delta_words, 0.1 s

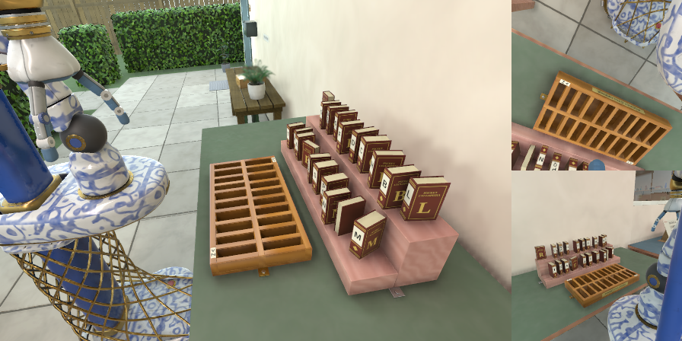R -330 177 433, 0 100 0, -11 0 99, 142, tips 0 -82 147, 71 41 147, -71 41 147. Base. Camera 1430, -4 55 84, 100 7 0

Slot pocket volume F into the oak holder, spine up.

R away 1 tipaway 0 B516460510
